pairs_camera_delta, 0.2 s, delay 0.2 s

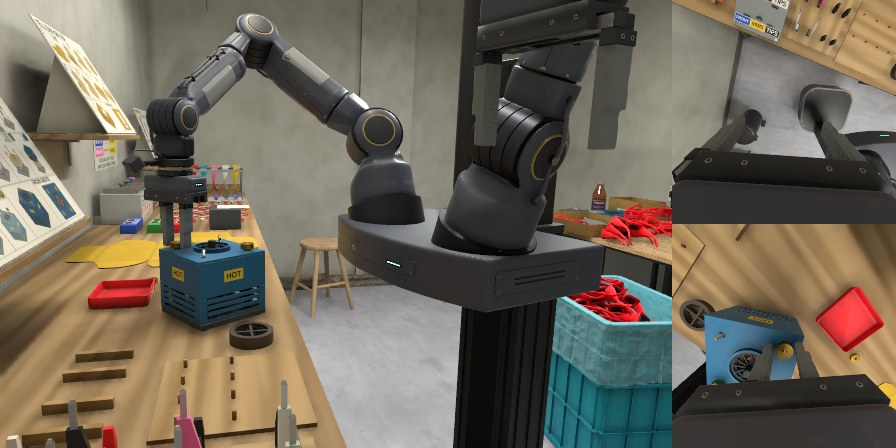R -295 30 933, -2 99 17, -89 -9 44, 31. L 171 -77 428, -2 98 17, -47 -16 87, 110. Base. Camera 337, 2 -98 -17

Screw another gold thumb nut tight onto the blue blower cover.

R: position x=+0 y=+0 z=+1 rotation rx=+1.0 ry=-49.1 rz=-8.6 | L: position x=+0 y=+0 z=+0 rotation rx=-0.1 ry=+0.0 rz=+0.0 | base forward=+0 left=+0 turn_left=+0.0
